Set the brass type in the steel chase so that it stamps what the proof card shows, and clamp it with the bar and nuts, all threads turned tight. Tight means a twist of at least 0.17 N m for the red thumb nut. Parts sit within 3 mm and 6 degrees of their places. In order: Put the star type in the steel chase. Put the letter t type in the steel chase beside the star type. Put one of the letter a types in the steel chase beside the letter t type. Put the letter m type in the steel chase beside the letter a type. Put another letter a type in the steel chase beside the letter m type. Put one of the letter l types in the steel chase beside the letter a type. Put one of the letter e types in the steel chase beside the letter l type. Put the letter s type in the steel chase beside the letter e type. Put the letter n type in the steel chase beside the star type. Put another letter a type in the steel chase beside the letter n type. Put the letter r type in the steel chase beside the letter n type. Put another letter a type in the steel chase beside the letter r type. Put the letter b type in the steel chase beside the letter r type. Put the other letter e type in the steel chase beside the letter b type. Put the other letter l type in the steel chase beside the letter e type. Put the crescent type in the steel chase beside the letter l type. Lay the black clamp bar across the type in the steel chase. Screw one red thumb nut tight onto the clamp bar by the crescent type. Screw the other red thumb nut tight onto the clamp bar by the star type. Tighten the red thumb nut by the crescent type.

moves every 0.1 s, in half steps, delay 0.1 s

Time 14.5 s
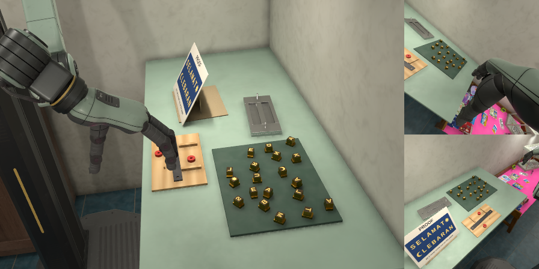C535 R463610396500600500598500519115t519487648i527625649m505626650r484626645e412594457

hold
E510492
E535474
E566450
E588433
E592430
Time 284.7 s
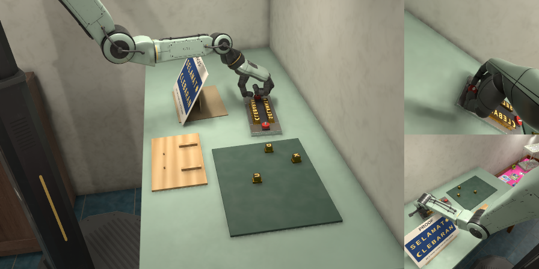C535 R540682573501600500600499503009t523537629i524579632m508552590r486549580e430608539

R499504486
R506504492i500495499
R508502498i500495499
hold
hold
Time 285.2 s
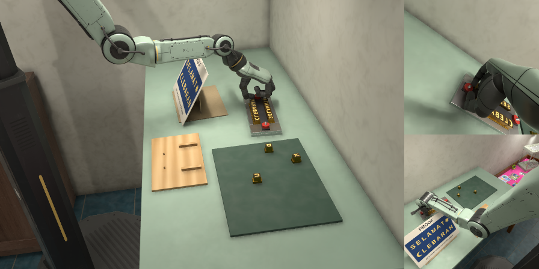C535 R541683570500600500600500503007t522537629i524574630m508552590r486549580e431608538

hold
R506500500i499500500
R512500503i499501500
R510500508
R505500514i499502500
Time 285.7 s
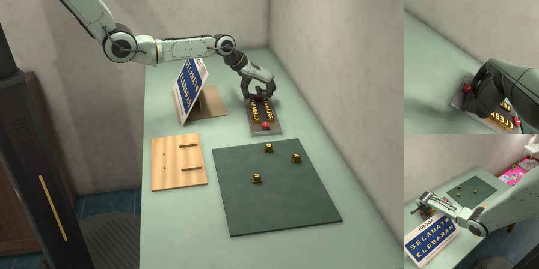C535 R542683571500600500600500503009t521535630i524574630m508552590r486549580e432608538

R505502518
R505500522t503503498i500501500
R507500524
R507500524t506504498
R495500518t507504498
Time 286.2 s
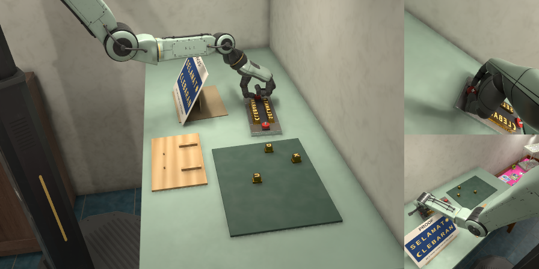C535 R542683574500600500600500503010t518535629i524575630m508552590r486549580e433607540

R484502509
R484502495t502501500
R493500486t499499501
R497500480t498499501i500499500
R497502476
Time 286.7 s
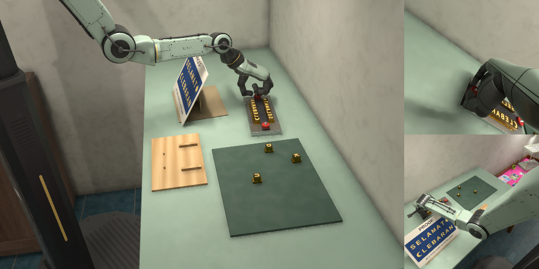C535 R540683575501600500600499503008t524538628i524578631m508552590r486549580e430608540

R495504474i500496499
R495502478t499499500i500495498
R507502486
R520504497i500495498
R518502507
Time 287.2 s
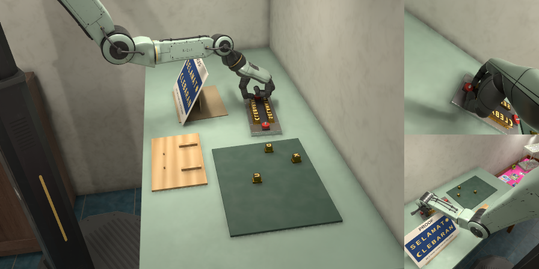C535 R541683570500600500600500503008t522537628i524575630m508552590r486549580e430608538

R507500514i500500501
R503500518t501503499i499502501
R505500520t503503499i500502501
R507500524t505503499
R505500526t507504499
